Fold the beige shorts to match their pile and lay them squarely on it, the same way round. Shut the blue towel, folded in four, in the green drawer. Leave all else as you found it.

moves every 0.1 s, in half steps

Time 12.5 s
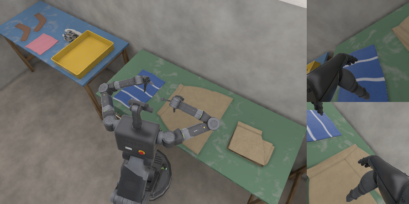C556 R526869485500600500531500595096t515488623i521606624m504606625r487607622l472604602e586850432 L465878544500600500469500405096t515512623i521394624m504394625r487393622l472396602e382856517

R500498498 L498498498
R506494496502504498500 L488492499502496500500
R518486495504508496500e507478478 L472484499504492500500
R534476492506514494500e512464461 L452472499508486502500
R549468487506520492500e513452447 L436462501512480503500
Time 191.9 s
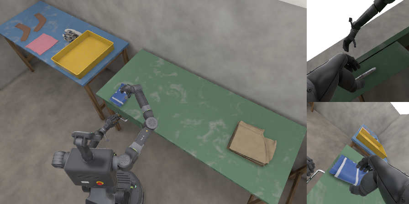C556 R420878521486598511422483560057t515510624i521583625m504583625r487584622l473586609e476854435 L397930488569534563474594477038t515480624i521427626m504427625r488426621l472424609e326933383

L521506519
L521506519e515496525
L519504517e509496524
L515504513e505496522
L511502511e503494518
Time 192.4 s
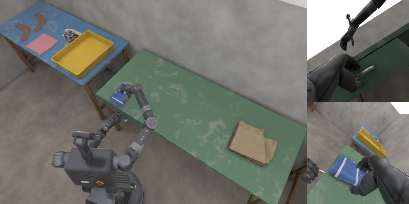C556 R420878521486598511422483560057t515510624i521583625m504583625r487584622l473586609e476855435 L402932493570534563475594477038t515480624i521427626m504427625r488426621l472424609e330931389

L508502506e499496514
L504500504
hold
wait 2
Lt500495500i500506500m500505500r500504500l500505500
hold
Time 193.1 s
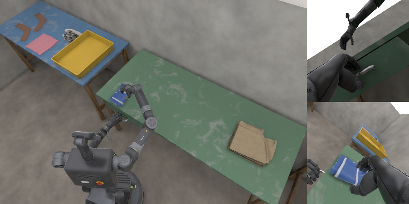C556 R420878521486598511422483560057t515510624i521583625m504583625r487584622l473586609e476855435 L403932494569535563474594477036t515479624i521428626m504427625r488427621l472425609e329931391

Li500506500m500505500r500504500l500505500
Lt500496500i500506500m500505500r500504500l500505500
Li500506500m500505500r500504500l500505500
Lt500497500i500506500m500505500r500504500l500505500
Lt500496500i500506500m500505500r500504500l500505500
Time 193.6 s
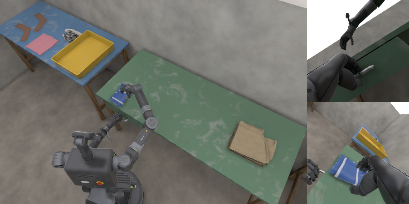C556 R420878521486598511422483560057t515510624i521583625m504583625r487584622l473586609e476855435 L403932494569535563474594477021t515473624i521438626m504436625r488434621l472434609e329931391

L500498498i500506500m500505500r500504500l500505500
Lt500496500i500507500m500505500r500504500l500505500
Lt499496500i500507500m500505500r500504500l500505500
Lt499496500i500506499m500505500r500504500l500505500
Lt500496500i500504499m500505500r500504500l500505500
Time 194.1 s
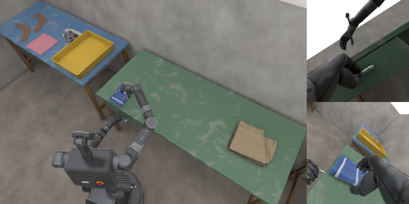C556 R420878521486598511422483560057t515510624i521583625m504583625r487584622l473586609e476855435 L403932494569535563474594477008t515468624i521447626m504444626r488440621l472441609e330931391

Lt500501500m500506500r500504500l500505500
Lt501492498i500507498m500502499r500507500l500508500
Lt502477491i499515494m500504497r500511500
Lt505463482i498522489m501507495r500509500
Lt505461479i496525487m501507495l502502499
